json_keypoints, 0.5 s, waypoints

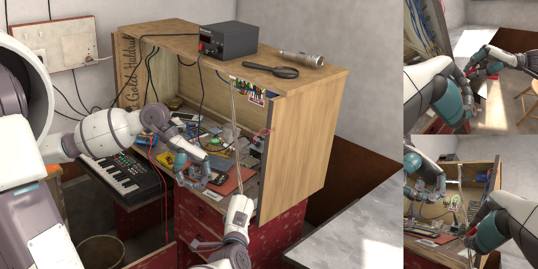R 660 -179 830, 61 61 -50, 56 11 82, 0, tips 21 43 153, 24 70 155, 9 56 79. L 577 -72 867, -28 -36 -89, -79 62 0, 0, tips 25 -50 133, 28 -66 135, 9 -55 84. Base. Camera -64 -839 1592, 58 66 -47, 76 -65 3
{"right": {"points": [586.5, -252.3, 890.4, 654.3, -179.8, 822.2, 665.5, -177.6, 838.5], "thumb": [21.3, 43.1, 152.8], "index": [24.3, 70.0, 155.0], "middle": [8.8, 55.7, 78.7]}, "left": {"points": [610.2, -28.8, 974.2, 569.1, -66.0, 867.4, 584.8, -78.3, 867.5], "thumb": [24.6, -50.3, 132.7], "index": [27.7, -66.0, 134.7], "middle": [8.8, -54.9, 83.5]}, "base": [0.0, 0.0, 0.000]}

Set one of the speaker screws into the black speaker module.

{"right": {"points": [577.4, -265.2, 890.5, 645.1, -192.6, 822.3, 656.4, -190.4, 838.7], "thumb": [22.9, 52.1, 150.2], "index": [25.7, 62.1, 152.7]}, "left": {"points": [610.4, -28.8, 974.0, 569.3, -66.0, 867.1, 585.0, -78.3, 867.2], "thumb": [24.4, -51.4, 131.4], "index": [27.8, -64.3, 133.6], "middle": [8.8, -54.8, 84.1]}, "base": [9.6, 12.8, 0.000]}
